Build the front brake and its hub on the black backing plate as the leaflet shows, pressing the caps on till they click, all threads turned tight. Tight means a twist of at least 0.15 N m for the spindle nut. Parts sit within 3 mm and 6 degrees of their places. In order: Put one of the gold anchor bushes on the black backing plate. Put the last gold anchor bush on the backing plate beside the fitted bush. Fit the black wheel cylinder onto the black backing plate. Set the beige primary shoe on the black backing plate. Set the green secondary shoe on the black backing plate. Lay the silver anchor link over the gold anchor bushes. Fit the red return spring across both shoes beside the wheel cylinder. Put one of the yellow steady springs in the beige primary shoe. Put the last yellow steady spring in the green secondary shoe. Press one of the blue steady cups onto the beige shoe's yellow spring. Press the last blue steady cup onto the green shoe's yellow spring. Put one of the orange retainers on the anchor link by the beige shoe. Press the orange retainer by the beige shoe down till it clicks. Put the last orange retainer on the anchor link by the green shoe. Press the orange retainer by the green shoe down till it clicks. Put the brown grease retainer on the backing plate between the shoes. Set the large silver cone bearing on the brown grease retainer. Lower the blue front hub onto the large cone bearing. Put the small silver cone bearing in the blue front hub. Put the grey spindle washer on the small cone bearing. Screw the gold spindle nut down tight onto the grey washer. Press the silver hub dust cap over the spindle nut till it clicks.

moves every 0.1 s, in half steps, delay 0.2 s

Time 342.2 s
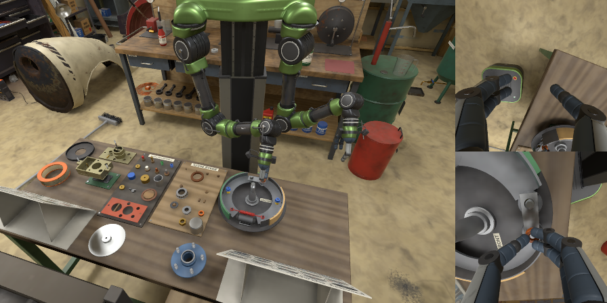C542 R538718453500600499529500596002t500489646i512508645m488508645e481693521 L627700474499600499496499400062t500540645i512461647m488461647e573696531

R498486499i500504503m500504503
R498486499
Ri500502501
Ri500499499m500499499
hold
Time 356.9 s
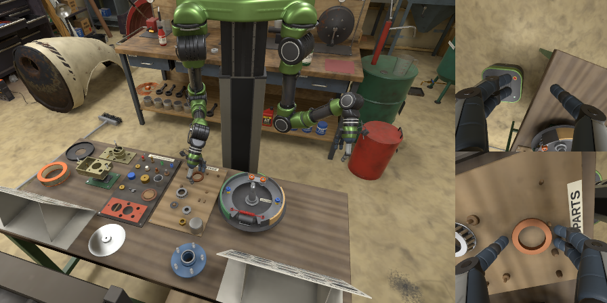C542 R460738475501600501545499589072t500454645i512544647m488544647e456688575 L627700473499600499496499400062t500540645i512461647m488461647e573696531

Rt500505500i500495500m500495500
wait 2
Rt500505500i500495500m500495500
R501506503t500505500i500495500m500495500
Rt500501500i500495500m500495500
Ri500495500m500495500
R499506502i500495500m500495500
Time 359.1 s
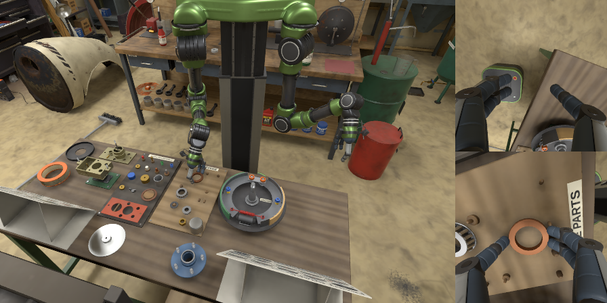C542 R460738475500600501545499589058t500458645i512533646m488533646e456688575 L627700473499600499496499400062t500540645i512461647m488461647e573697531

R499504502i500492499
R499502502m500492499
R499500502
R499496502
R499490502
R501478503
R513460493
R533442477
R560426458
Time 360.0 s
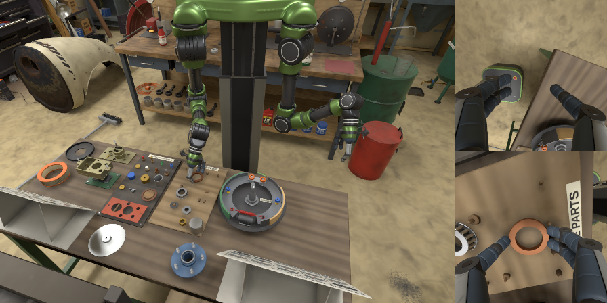C542 R460736475500600502545498589058t500458645i512533646m488533646e456689574 L627700473499600499496499400062t500540645i512461647m488461647e573697531

R584418440
R602414429
R611416425
R614418424
R614420424
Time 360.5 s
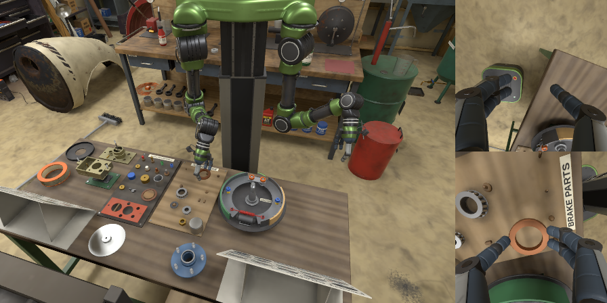C542 R472722466500600501545499589058t500458645i512533646m488533646e454694558 L627700473499600499496499400062t500540645i512461647m488461647e573697531

R615418422
R614420424
R615420422
R615422422
R612428423
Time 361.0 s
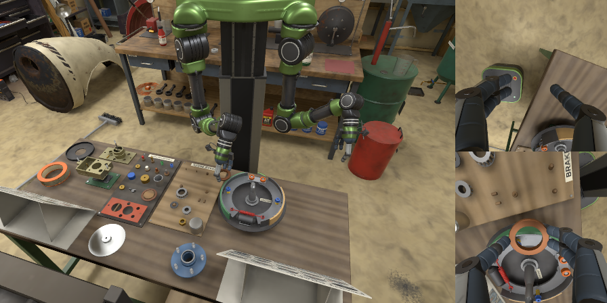C542 R496706450500600502545499589058t500458645i512532646m488533646e467696527 L627700473499600499496499400062t500540645i512461647m488461647e573697531

R607440427
R589462440
R566488457
R540504474
hold
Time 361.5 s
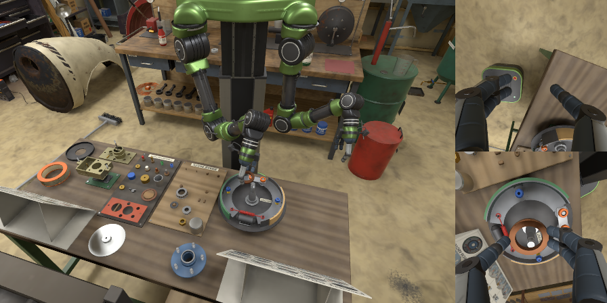C542 R521692432500600502545498589058t500458645i512532646m488533646e488686502 L627700473499600499496499400062t500540645i512461647m488461647e573697531

hold
hold
hold
hold
hold
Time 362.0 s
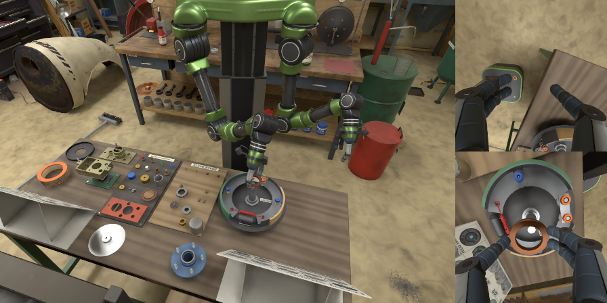C542 R525693430500600502545498589058t500458645i512532646m488533646e489685501 L627700473499600499496499400062t500540645i512461647m488461647e573697531

R499504506
R498508508498502499500
R499514511
R498514508
R499516506
R498518503
R498518503
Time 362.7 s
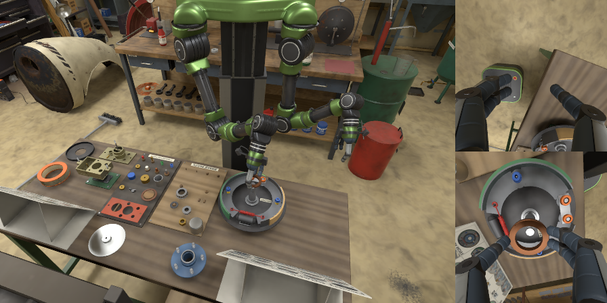C542 R525695431500600501546499589058t500458645i512532646m488533646e488686503 L627700473499600499496499400062t500540645i512461647m488461647e573697531

R498518503
R498518503
R499520502
R499530502
R499546502
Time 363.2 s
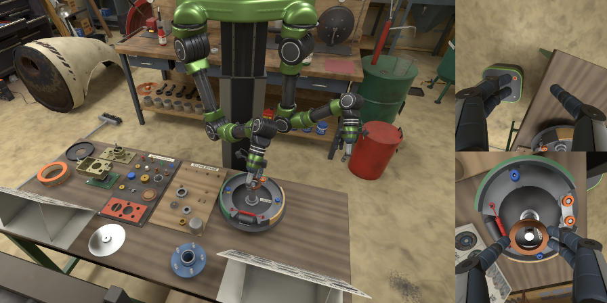C542 R525700431500600501546499589058t500458645i512532646m488533646e487687505 L627700473499600499496499400062t500540645i512461647m488461647e573697531

R498566503
R499582502
R499588502
R496586503
R496568503
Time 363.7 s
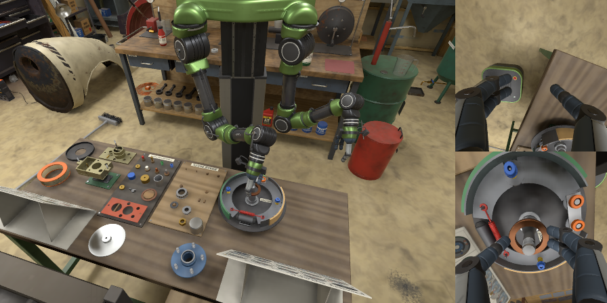C542 R525710431500600501546499589058t500458645i512532646m488533646e484689508 L627700473499600499496499400062t500540645i512461647m488461647e573697531

R496548503
R499526502
hold
hold
hold
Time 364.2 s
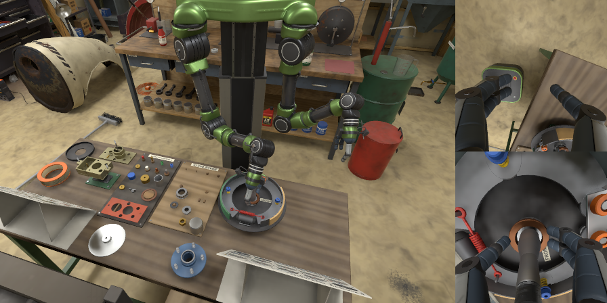C542 R525724431500600501545499589058t500458645i512532646m488533646e481691512 L627700473499600499496499400062t500540645i512461647m488461647e573697531

hold
Rt500505500i500496500m500496500
R499494502t500499500i500499500m500499500
R499492502t500498500i500501500m500501500
R497484501t500497500i500503500m500503500
R495466502t500496500i500504500m500504500
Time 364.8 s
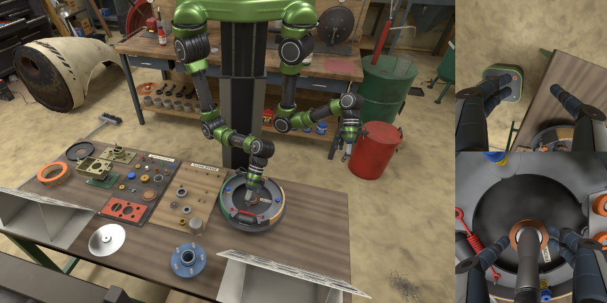C542 R525724431500600501545499589060t500456645i512533647m488534647e481691512 L627700473499600499496499400062t500540645i512461647m488461647e573697531

R486444504t500498500i500509500m500508500
R456426512500502500500t500501500m500507500
R420422519500504500500
R383440528500506500500
R361462532500508500500
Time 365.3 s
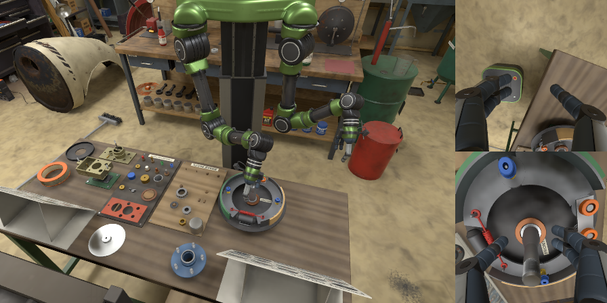C542 R519713432501600501546499589070t500455645i512542647m488542647e480691511 L627700473499600499496499400062t500540645i512461647m488461647e573697531

R351486533499508502500
R350500535499510502500
R350510535499510502500
R350512535499510502500
R350516535499508502500
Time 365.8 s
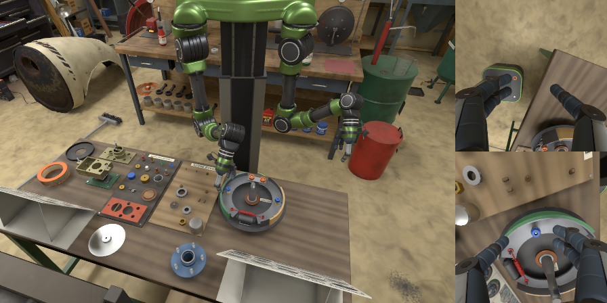C542 R489709439501600500552499586070t500455645i512542647m488542647e468695522 L627700473499600499496499400062t500540645i512461647m488461647e573697531

R351520533499508502500
R352530534499508502500
R358540533499510502500
R374554528499508502500
R398566523499506502500
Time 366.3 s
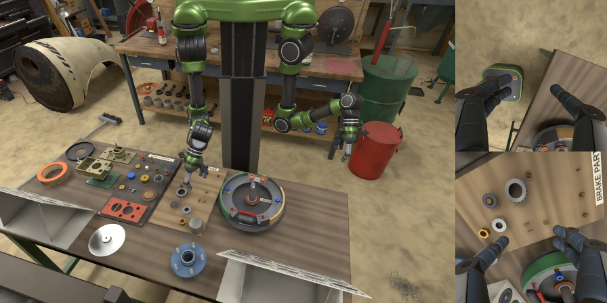C542 R461713445501600500556500583070t500455645i512542647m488542647e462696534 L627700473499600499496499400062t500540645i512461647m488461647e573697531

R431566516499504502500
R462558511
R485536506
R496518503
hold
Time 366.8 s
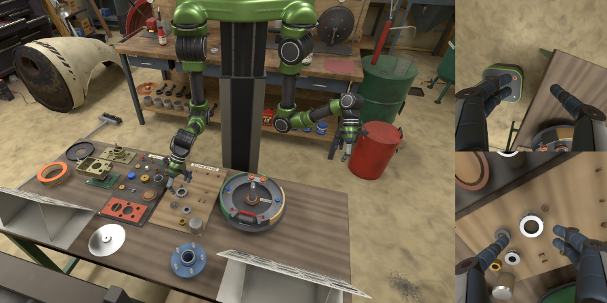C542 R444726448500600500559500581070t500455645i512542647m488542647e462696544 L627700473499600499496499400062t500540645i512461647m488461647e573697531

hold
hold
R499516502t500501500
R498534503502500501500t500505500i500497500m500497500
R498546503t500503500i500499500m500499500
R498544503t500504500i500497500m500497500
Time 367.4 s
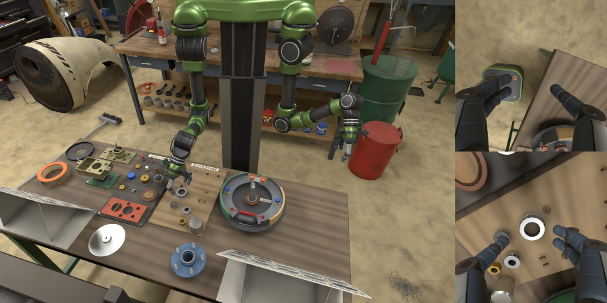C542 R444727448500600499559500580070t500455645i512542647m488542647e462696545 L627700473499600499496499400062t500540645i512461647m488461647e573697531

R499536502t500500501i500499500m500499500
R499526502i500501500m500501500
R499516502i500501500m500501500
Rt500499500
hold
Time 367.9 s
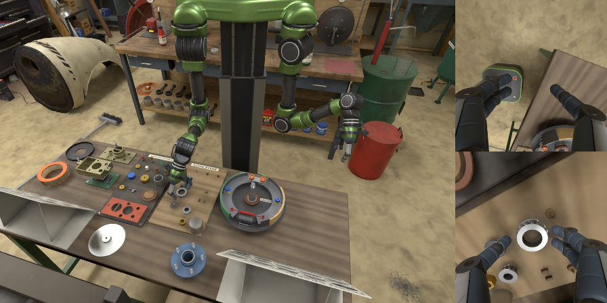C542 R444736448500600501559500580065t500459646i512540647m488540647e462696547 L627700473499600499496499400062t500540645i512461647m488461647e573697531

hold
Rt500504500i500496500m500496500
R499502502t500505500i500495500m500495500
Rt500505500i500495500m500495500
Rt500505500i500495500m500495500
Rt500505500i500495500m500495500
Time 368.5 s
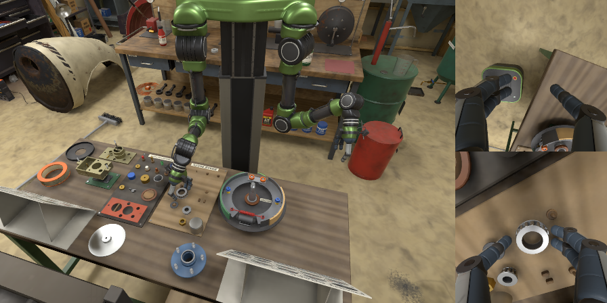C542 R444737448500600500559500580061t500461646i512538647m488538647e462696547 L627700473499600499496499400062t500540645i512461647m488461647e573697531

Rt500505500i500495500m500495500
Rt500506500i500495500m500495500
Rt500505499
Rt500515496i500489498m500489498
Rt500525491i500481495m500481495
Rt500528490i500478494m500478494
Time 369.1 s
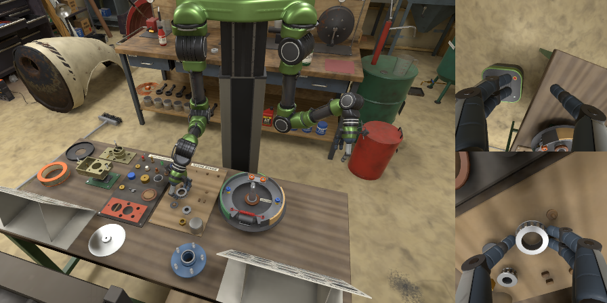C542 R444737448500600500559500580049t500467646i512533647m488533647e462696547 L627700473499600499496499400062t500540645i512461647m488461647e573697531

R501498503t500528490i500476493m500476493
hold
R502496501
R506478501
R517456498
R547434490498496499500
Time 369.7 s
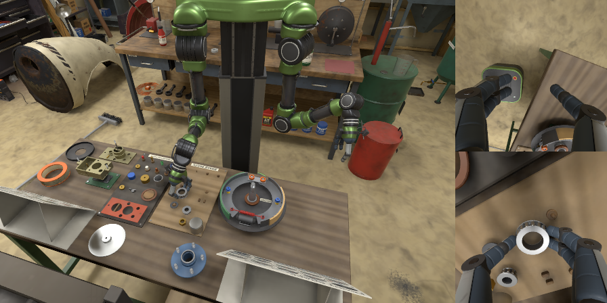C542 R444737448500600500559500580045t500470645i512532647m488532647e462696547 L627700473499600499496499400062t500540645i512461647m488461647e573697531

R579420482500494500500
R609414477500492500500
R626414472500492500500
R636416471501492498500
R640418471501492498500
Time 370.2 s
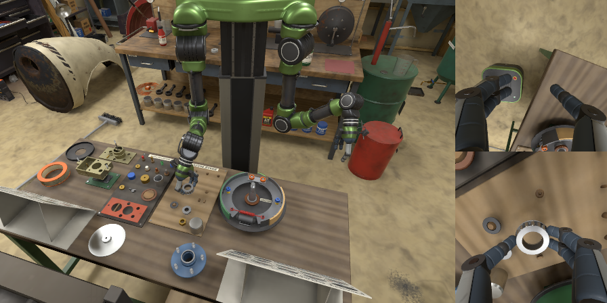C542 R457723445499600500557500582045t500470645i512532647m488532647e461697539 L627700473499600499496499400062t500540645i512461647m488461647e573697531

R640418471501492498500
R640418471501492498500
R640418471499492497500
R640420471501492498500
R640424471501492498500
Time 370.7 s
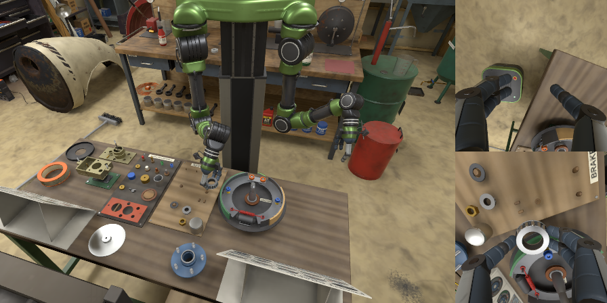C542 R484708439499600500552500585045t500470645i512532647m488532647e466695524 L627700473499600499496499400062t500540645i512461647m488461647e573697531

R638428470500492500500
R626442472498492499500
R609456477498492499500
R580482483
R553502491
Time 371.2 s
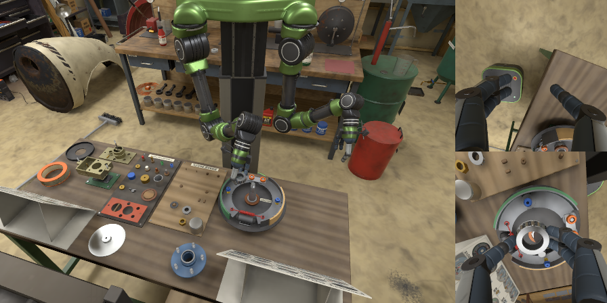C542 R513693433499600500547500588045t500470645i512532647m488532647e483688505 L627700473499600499496499400062t500540645i512461647m488461647e573697531

R527510497501498498500
hold
hold
hold
R496506503
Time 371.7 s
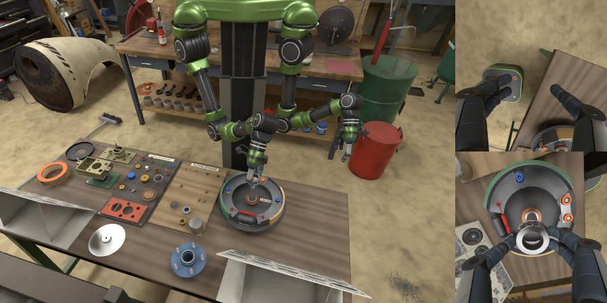C542 R525692430499600500545500589045t500470645i512532647m488532647e489685502 L627700473499600499496499400062t500540645i512461647m488461647e573697531

R494516503502500501500
R494524503
R496528503
R496528503
R499530502t500526491
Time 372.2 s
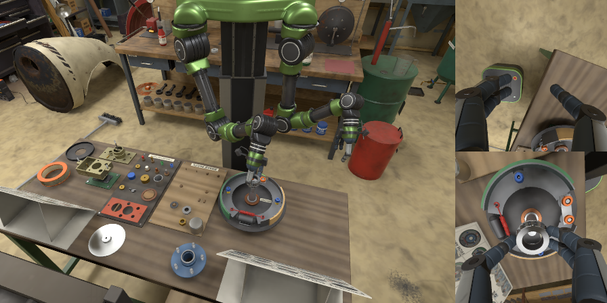C542 R524695430499600501545499589045t500470645i512532647m488532647e488686502 L627700473499600499496499400062t500540645i512461647m488461647e573697531

R496540503
R499554502
R497570501
R499580502
R499582502
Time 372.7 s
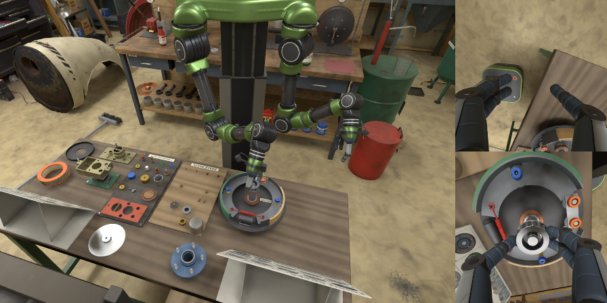C542 R524704430499600501545499589045t500470645i512532647m488532647e486687505 L627700473499600499496499400062t500540645i512461647m488461647e573697531

R498578503
R498562503
R498542503
R499522502
hold
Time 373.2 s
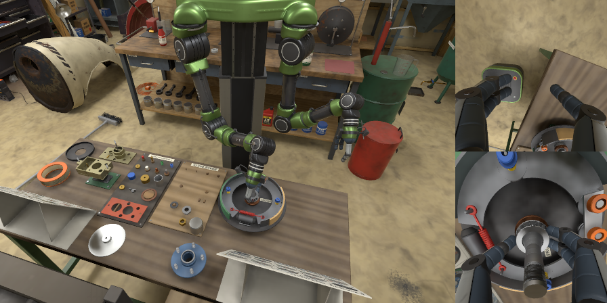C542 R524720430499600502545499589045t500470645i512532647m488532647e482690510 L627700473499600499496499400062t500540645i512461647m488461647e573697531

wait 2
Rt500514497i500487498m500488498
R497498501t500501500i500499500m500499500
R497494501t500499500i500501500m500501500
R496488503t500498500i500503500m500503500
R494466503t500497500i500503500m500503500
R486442508t500493500i500506500m500506500
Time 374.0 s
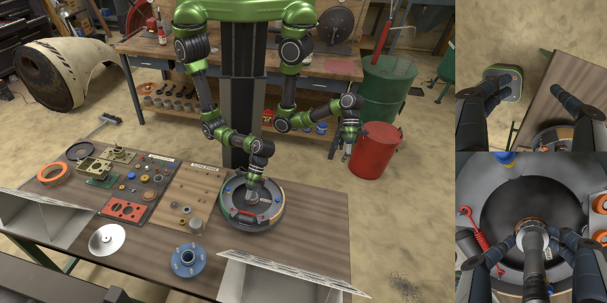C542 R524722430499600501545499589049t500468645i512534647m488533647e482690510 L627700473499600499496499400062t500540645i512461647m488461647e573697531

R453426517501498498500i500504500m500504500
R415424528501496498500
R377448523501492498500
R357472509500490500500
R352498477500490500500
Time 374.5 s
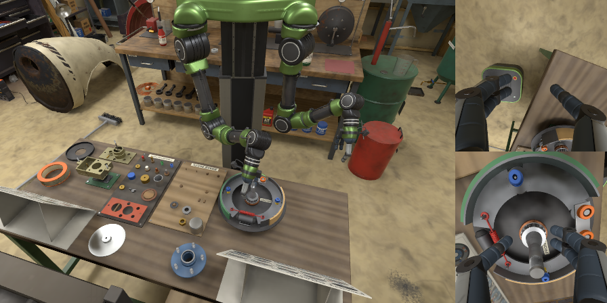C542 R516710433500600501544499590061t500461645i512539647m488539647e478692512 L627700473499600499496499400062t500540645i512461647m488461647e573697531

R359512449500492500500
R374520418500492500500
R389520396500492500500
R404518382500492500500
R414518371500492500500
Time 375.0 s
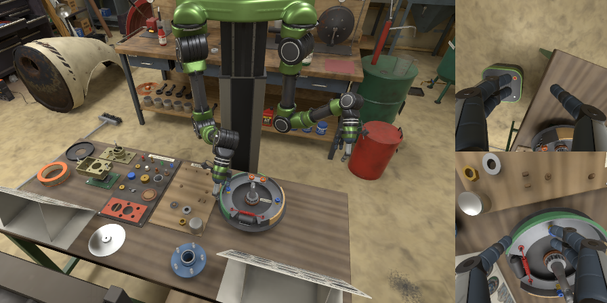C542 R487710424501600502537498593061t500460645i512539647m488539647e469692511 L627700473499600499496499400062t500540645i512461647m488461647e573697531

R425516364
R435516358500494500500
R443514356498494499500
R449514354
R456514361497496501500
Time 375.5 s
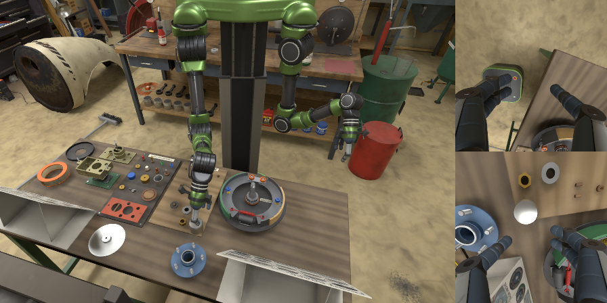C542 R471714396501600504533496594061t500460645i512539647m488539647e466683489 L627700473499600499496499400062t500540645i512461647m488461647e573697531

R465514375497496501500
R475514401
R483512428
R493508459
R498504483
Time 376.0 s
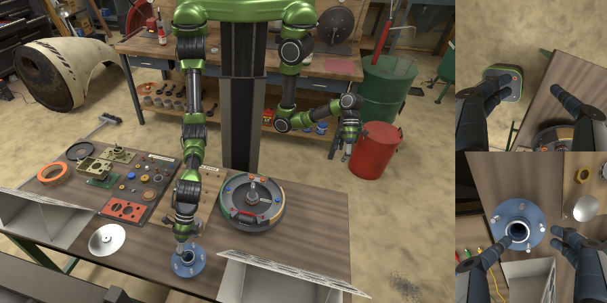C542 R462718369501600504530496595061t500460645i512539647m488539647e463668469 L627700473499600499496499400062t500540645i512461647m488461647e573697531

hold
hold
hold
hold
hold
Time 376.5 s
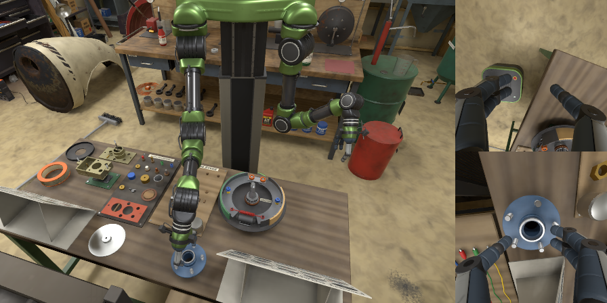C542 R462719366501600503530497595061t500460645i512539647m488539647e463666467 L627700473499600499496499400062t500540645i512461647m488461647e573697531

hold
R501498503
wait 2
R499518502501498498500i500499500m500499500
R498538503503496499500
R498552503
R499552502500498500500
R499542502
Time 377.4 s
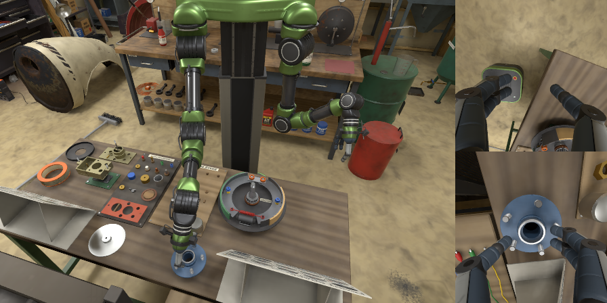C542 R462723366501600504529496596061t500460645i512538647m488538647e463665467 L627700473499600499496499400062t500540645i512461647m488461647e573697531

R499530502
R498516503
hold
Rt500500501
hold
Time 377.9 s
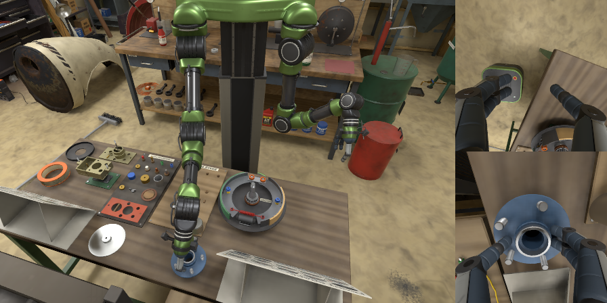C542 R462730366501600503528496596060t500460645i512538647m488538647e463665467 L627700473499600499496499400062t500540645i512461647m488461647e573697531

Rt500501501
Rt500501500
Rt500505500i500495500m500495500
hold
R500502504t500505500i500495500m500495500
Rt500505500i500500499m500500499
Rt500505500
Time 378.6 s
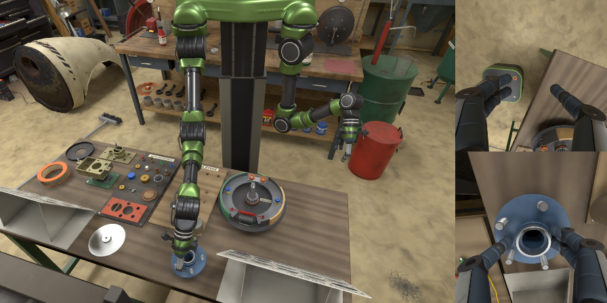C542 R462730366501600503528497596056t500463646i512535647m488535647e463665467 L627700473499600499496499400062t500540645i512461647m488461647e573697531

Rt500505500i500501500m500501500
Rt500502499i500497500m500497500
Rt500505499i500493500m500494500
Rt500508498i500491499m500491499
hold
Rt500509498i500492499
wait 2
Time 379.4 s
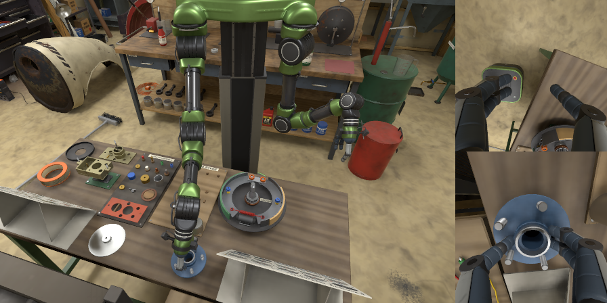C542 R462730366501600503528497596050t500466645i512534647m488534646e463665467 L627700473499600499496499400062t500540645i512461647m488461647e573697531

Rt500519495i500484497m500485497
Rt500533488i500473492m500474493
R501494503t500542481i500466488m500466488
R501488503i500466488
R501482503i500466488m500466488
R501472503
R503458504i500465488
R509438505497498501500
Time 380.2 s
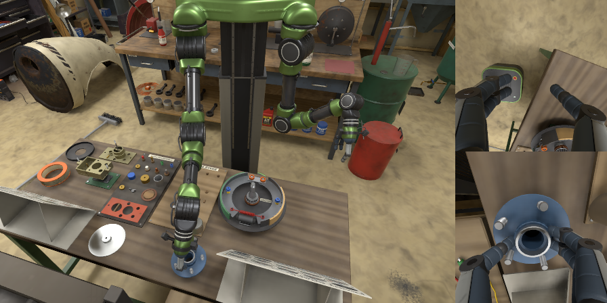C542 R462730366501600504528496596047t500468644i512533646m488532646e463666467 L627700473499600500496500400062t500540645i512461647m488461647e573697531

R527420513498494499500
R546400524500492500500
R570398535500488500500
R585404541500486500500
R596422549500484500500
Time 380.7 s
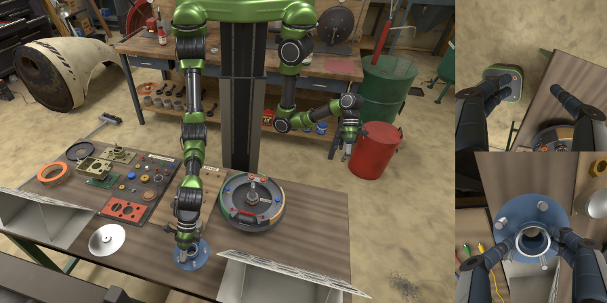C542 R468716369501600503524497597047t500468644i512533646m488532646e466669470 L627700473499600500496499400062t500540645i512461647m488461647e573697531

R603432553500482500500
R608440553500482500500
R609446554500482500500
R609450554501482498500
R608454556501482498500
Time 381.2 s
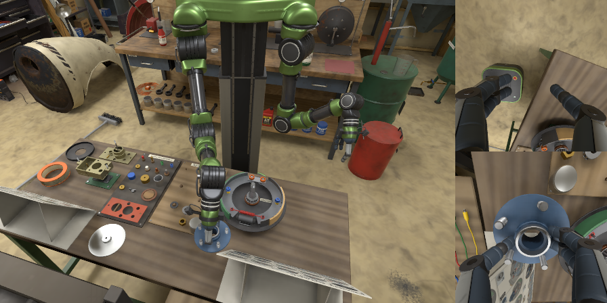C542 R487705378500600503513497599047t500468644i512533647m488532646e472672475 L627700473499600500496500400062t500540645i512461647m488461647e573697531

R608454556501480498500
R609452554500480500500
R609452554500482500500
R608452556500482500500
R608452556500482500500
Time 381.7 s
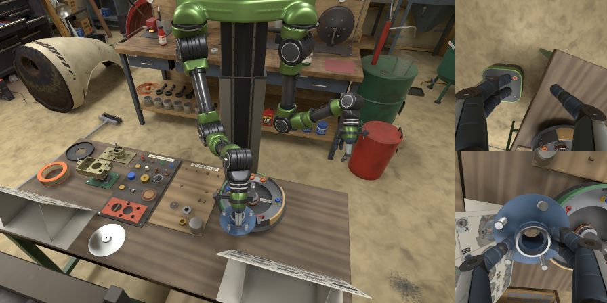C542 R513696390500600503498497600047t500468644i512533647m488532646e484674480 L627700473499600500496499400062t500540645i512461647m488461647e573697531

R608452556500480500500
R608452556501482498500
R608454556501482498500
R607454555501482498500
R607454555500482500500
